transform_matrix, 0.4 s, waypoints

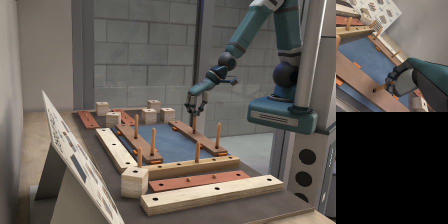R 288 329 128, 8 0 -100, 52 85 4, 2, tips 15 37 124, 24 52 125, 6 56 125. Base. Camera -357 1334 414, 60 -77 -24, -78 -62 5
matrix: -0.850 0.521 0.080 0.288 0.522 0.853 0.000 0.329 -0.068 0.042 -0.997 0.128; gripper: 0.002; thumb: 0.015 0.037 0.124; index: 0.024 0.052 0.125; middle: 0.006 0.056 0.125
base: 0.000 0.000 0.000

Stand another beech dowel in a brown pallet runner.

matrix: -0.856 0.509 0.093 0.287 0.512 0.859 0.003 0.328 -0.079 0.050 -0.996 0.121; gripper: 0.001; thumb: 0.015 0.045 0.121; index: 0.024 0.050 0.124; middle: 0.006 0.049 0.122
